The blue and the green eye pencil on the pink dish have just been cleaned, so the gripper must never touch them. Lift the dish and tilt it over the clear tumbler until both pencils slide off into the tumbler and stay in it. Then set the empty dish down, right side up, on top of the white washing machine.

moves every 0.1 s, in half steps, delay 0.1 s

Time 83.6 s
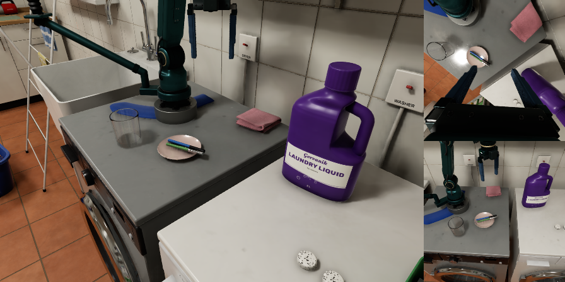C533 R503545420500600500599500490080

hold
R499504497501498498500
R500512491504496497500
R500524482509494496500
R501540473513490493500
R498558461517484489500
R496578448520480483460
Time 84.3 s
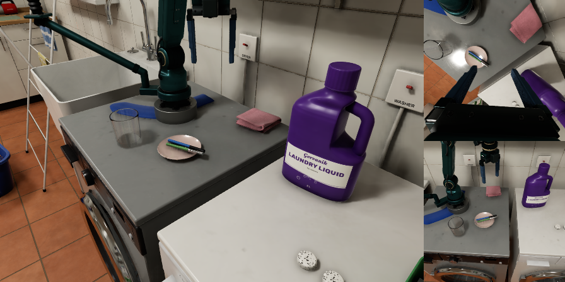C533 R503548417502600504600498492080

R490592436522478475460
R484600426518478469460
R476600420514478464469
R471600417510478460500
R459596418505478460500
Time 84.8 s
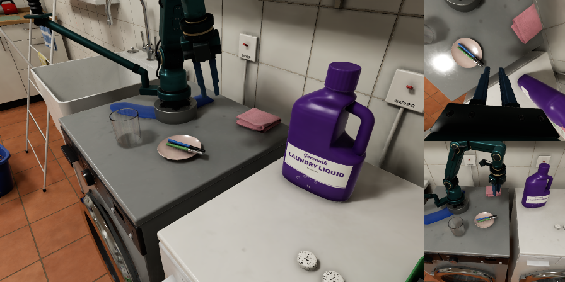C533 R502566405517597519598481506013

R446592422502476458500
R431584434499474459500
R415576451499474459500
R401568473499474459500
R391562497499476459500
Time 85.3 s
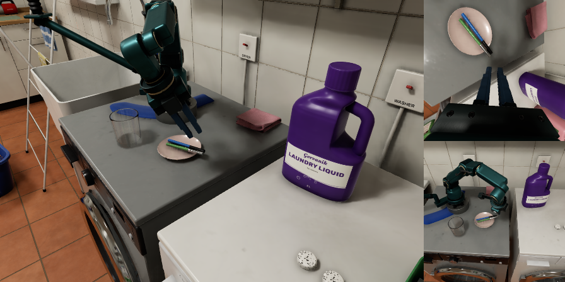C533 R491584391540587528586454520013

R390554521497478458500
R394548539498480456500
R412542551500484462500
R435534556502486467500
R460526551504490475500
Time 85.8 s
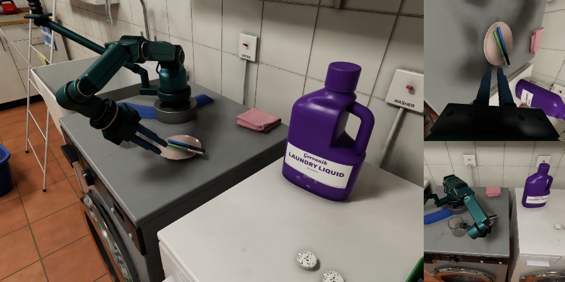C533 R470595394560572535565431532013

R480518542505492482500
R493512526
hold
R499502506503498499500
hold
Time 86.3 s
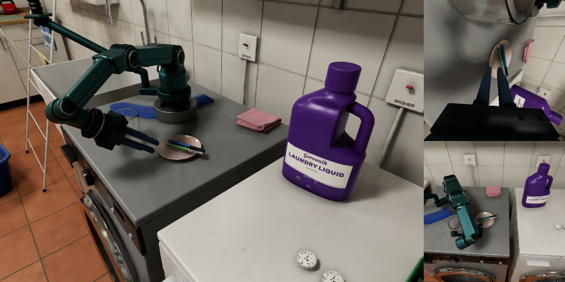C533 R465599402566564539554423533013

hold
hold
hold
R502502501
R504506502
R504510502
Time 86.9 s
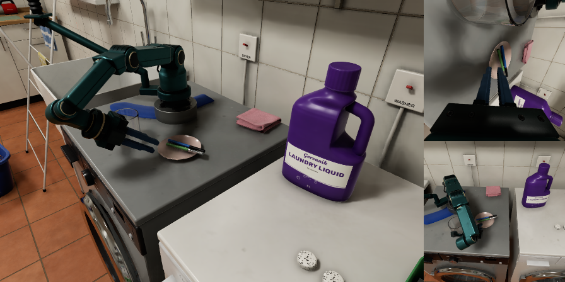C533 R465599402566563540554423533013

R504512502
R503512504
R504512505
R504512505499500502500
R505514503
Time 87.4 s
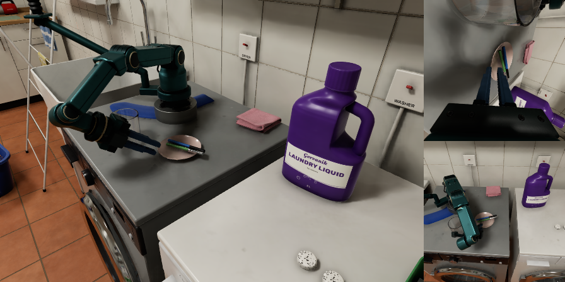C533 R465601403566563540554423533013

R504512505
R504512505
R503512504
R502512501
R502514501
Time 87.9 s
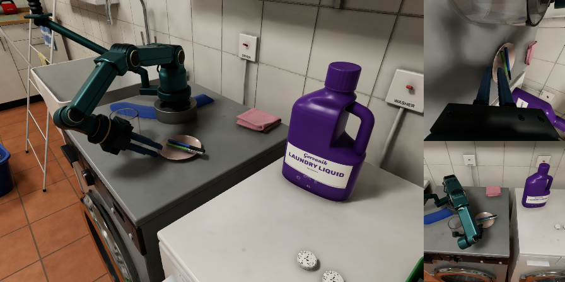C533 R466604403566564540555423533013

R500512500
R500512500
R500512500
R500500500
hold
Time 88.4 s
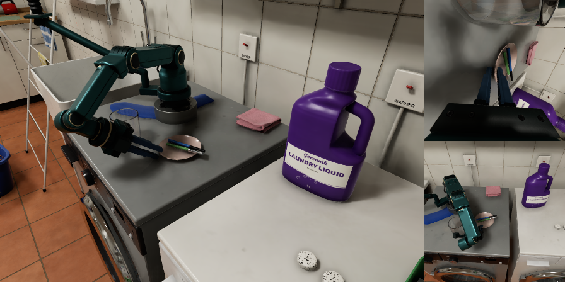C533 R466605403566564540555423533012

hold
hold
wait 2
R509500505
R518500509
R519500510
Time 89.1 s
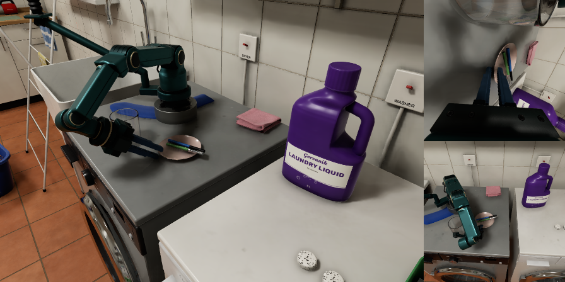C533 R467605404566564540555423533013

R515500510500500500487
hold
hold
hold
hold
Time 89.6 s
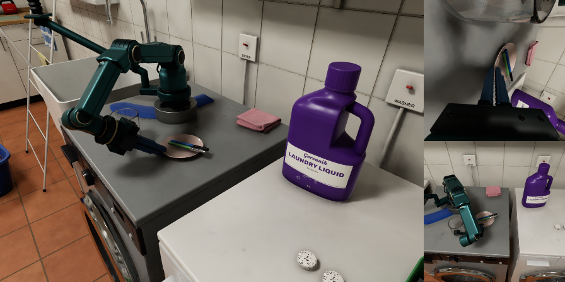C533 R469605405566564540555423533004

hold
R502492501501498498500
R504482505501496498500
R509468509501490498500
R510456516501484498500
R510448523501474498500
R510442532501466498500
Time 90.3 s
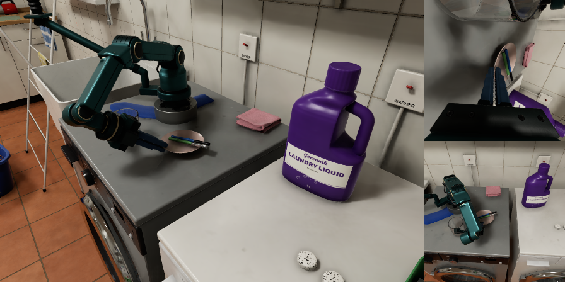C533 R470601406564564543553423535004

R507442538501460498500
R503442542501456498500
R497448544501452498500
R491452543501450498500
R483458541501450498500
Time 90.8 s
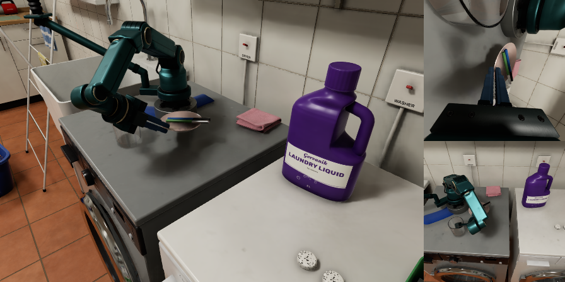C533 R471590414550564558541423548004

R479462536501450498500
R474466532503450499500
R472470528502450501500
R468472522502450501500
R467474516500450500500
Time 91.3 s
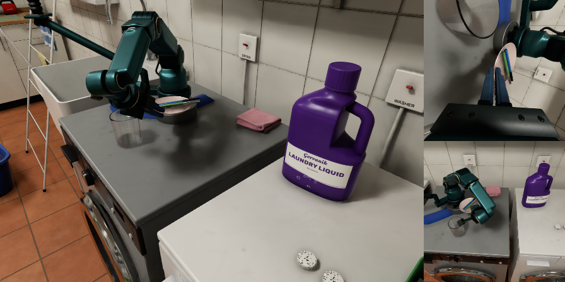C533 R467583421527563572522423559004

R465476511501450498500
R465480506501450498500
R464480499500450500500
R464482495502450501500
R465484489502450501500
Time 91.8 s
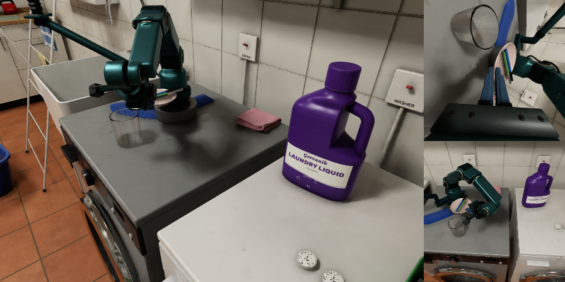C533 R460578423501564577500423564004

R465486484502450501500
R466488478500450500500
R469490473500450500500
R474492468500450500500
R478494464500450500500
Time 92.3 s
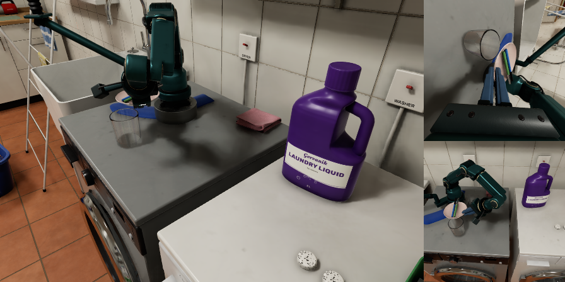C533 R453575420474563573478423560004

R481496458500450500500
R485496456502450501500
R491500452502450501500
R497502449502450501500
R504506445500450500500
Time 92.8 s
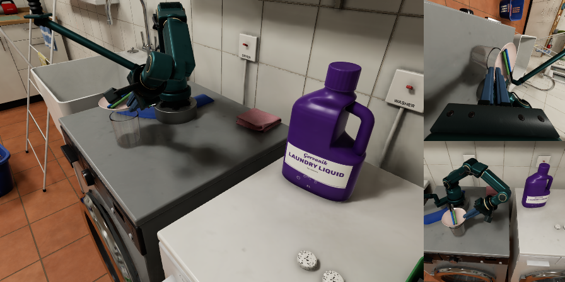C533 R450575411450563560459423548004

R509510444500452500500
R515512445500454500500
R520514449500458500500
R522516457500464500500
R522518466500470500500
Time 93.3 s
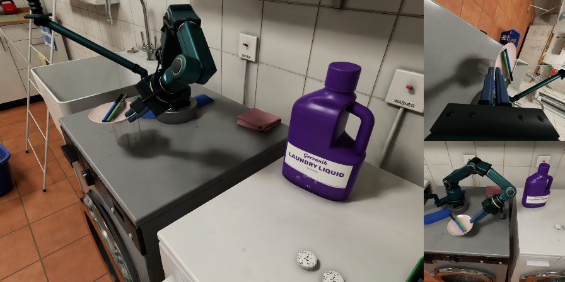C533 R452576401434563540446422532004

R517518475500478500500
R513516484500486500500
R507510490500492500500
hold
hold
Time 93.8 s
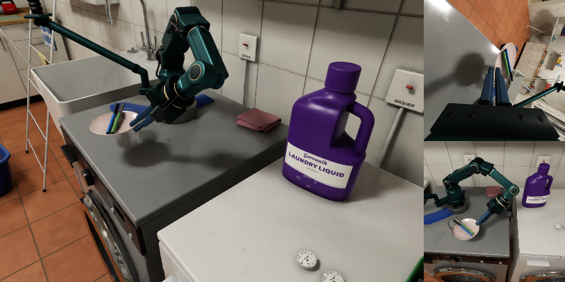C533 R455580396429563530441423524004

hold
R500498500496500500500
R500496500490500502500
R502490501479500501500
R505486503469500499500
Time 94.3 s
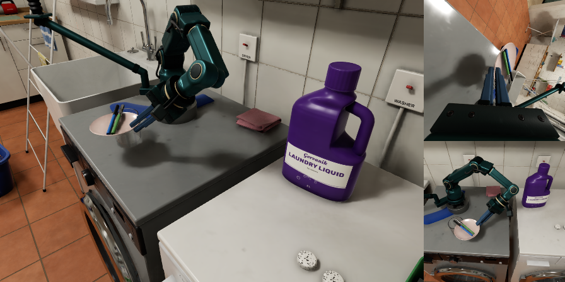C533 R455580395428564527441423526004

R506482505461500497500
R505480507454500496500
R503478508452500497500
R501478512452502497500
R500476513452502497500
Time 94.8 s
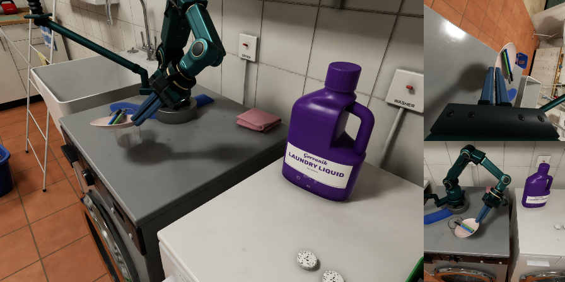C533 R456576396430571507440435547004

R499474515452502497500
R498472517452500497500
R499472520452500497500
R498474521454500496500
R498478521456500497500
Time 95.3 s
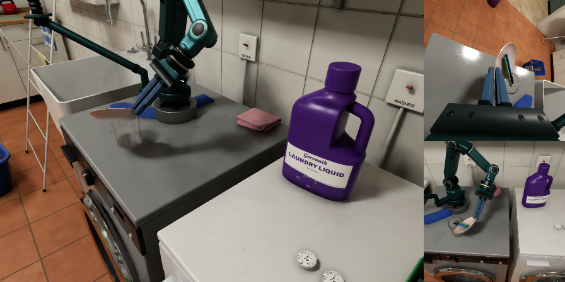C533 R456571400431571483438456565004

R499482520465502498500
R500488513476502499500
hold
hold
R499498502
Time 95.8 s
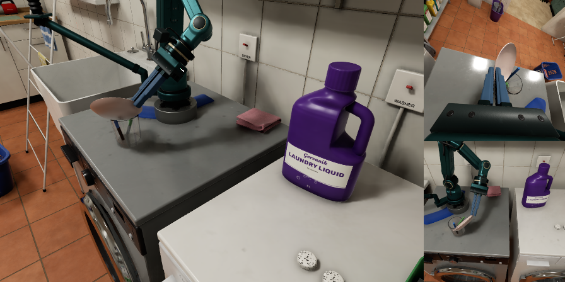C533 R456568402432567470438471573004

hold
hold
hold
hold
R500494496502500501500
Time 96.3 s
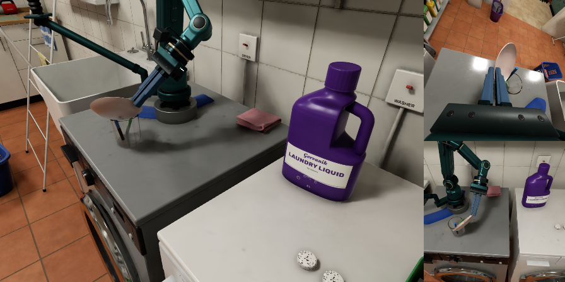C533 R455568403432567469438471573004

R500488487506498501500
R500476470513498500500
R499466454520498501500
R502464440524492506500
R508470429522482509500
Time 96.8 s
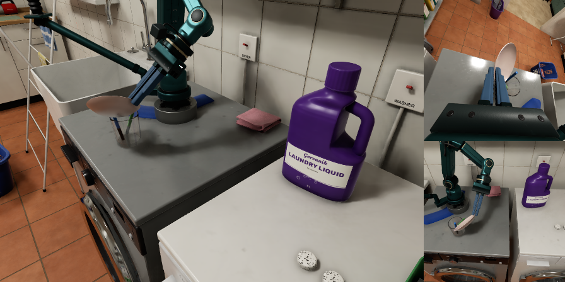C533 R455564398432569474438465570004

R517490425517470516500
R524508424513462518500
R531522428510456519500
R533530432510454519500
R538534436510454519500
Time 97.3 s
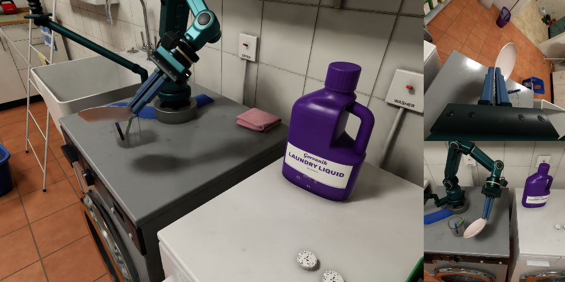C533 R459564383431565467429451551004

R539538439510454519500
R541538443512454520500
R541538447513454518500
R544538451513454518500
R546538454513454518500
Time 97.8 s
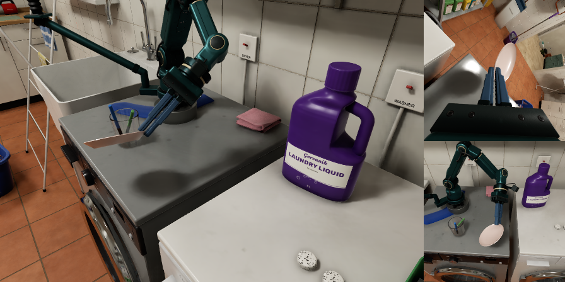C533 R467571371436559451425438523004

R547538457513454518500
R551536459513454518500
R551536463514454516500
R554534465514454516500
R554534470512452515500
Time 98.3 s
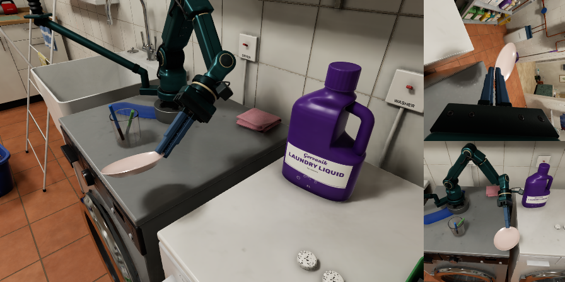C533 R477579363447557438431428493004

R555532472512452515500
R558532476512452515500
R559530479512454515500
R559530481511454517500
R560530484511454517500
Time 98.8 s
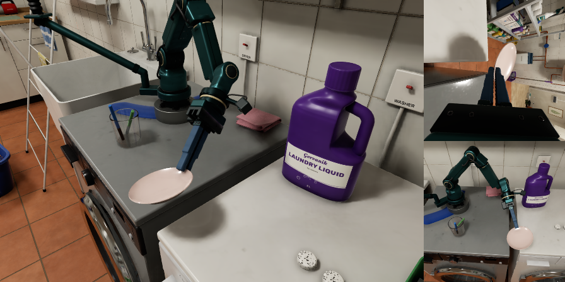C533 R488585358463558428446423466004

R561530487511452517500
R561530491511452517500
R559532495510454516500
R558532497509454518500
R558538501509454518500
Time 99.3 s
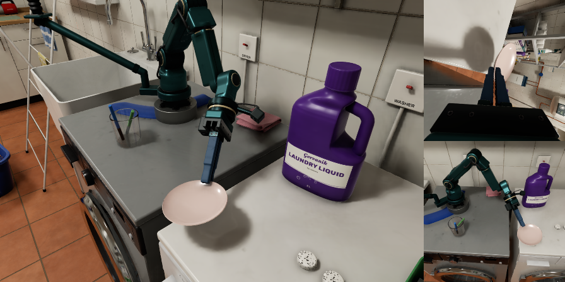C533 R500591355480560423470421446004

R555542504508456515500
R547548509506460514500
R538550509505468512500
R525546509505478507500
R515536506503486504500
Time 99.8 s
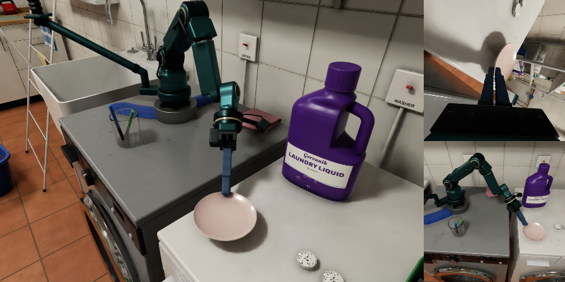C533 R510600356495563422494422437004

R507522504
hold
hold
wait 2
R501502498
R501504498
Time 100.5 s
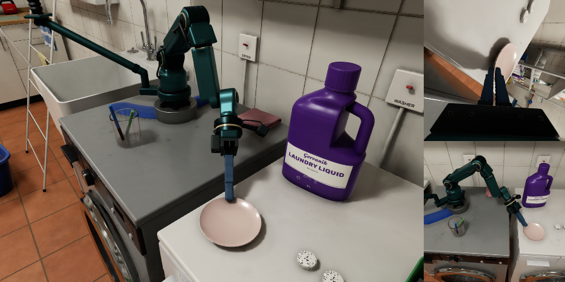C533 R511604357498564423498423436004

R500508500
R500510500
R500512500
R500512500
R500514500
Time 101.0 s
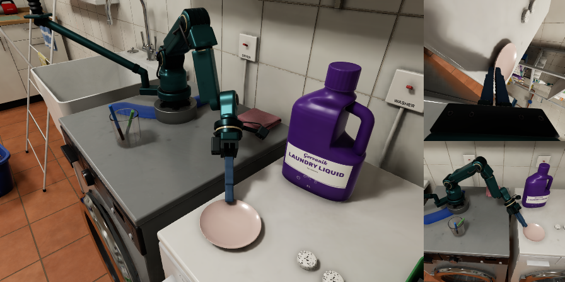C533 R511606357498563423498423437004

R500500500500500500500
hold
R499500502503500499500
hold
hold
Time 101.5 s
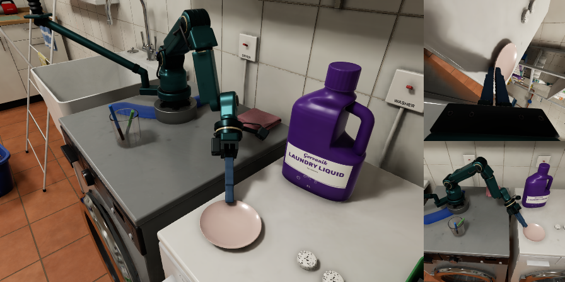C533 R511606357498563422498422437004

hold
R501498498502500501510
R499496497
R501498498503500499500
hold
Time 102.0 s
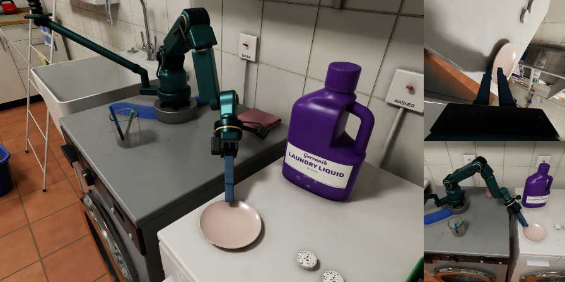C533 R511605356498563423498422437013

hold
R500500500
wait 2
R500496504
R502490510
R501480521
R501470532500500500533
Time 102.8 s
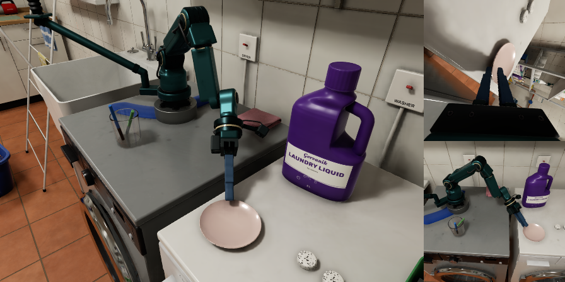C533 R511604357498564423497423436014

R501456541
R502446548500500500540
R501444546500500500529
R502448539500500500515
R500460530
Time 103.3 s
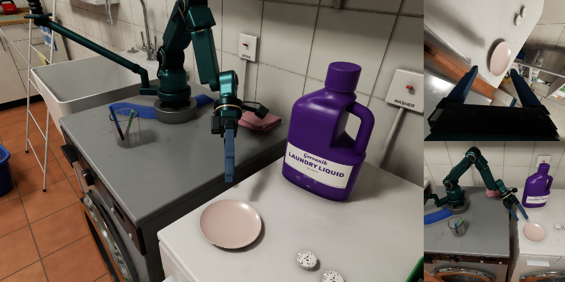C533 R512595365498564423497423436080

R501472521
R499482511
hold
hold
R500500500
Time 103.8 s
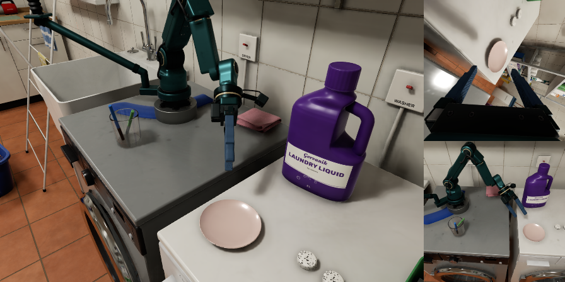C533 R512590369498564423497423436080

hold
hold
hold
hold
hold
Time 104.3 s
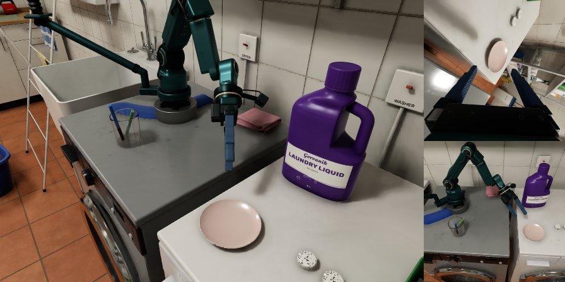C533 R512590369498564423497423436080

hold
hold
hold
hold
hold
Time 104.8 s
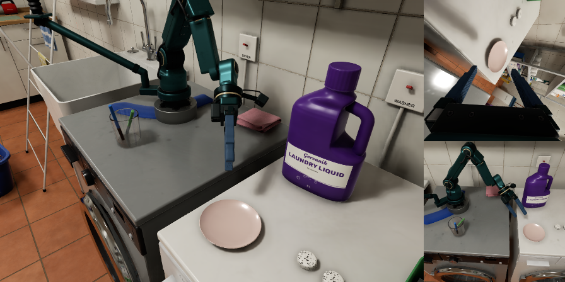C533 R512590369498564423497423436080

done
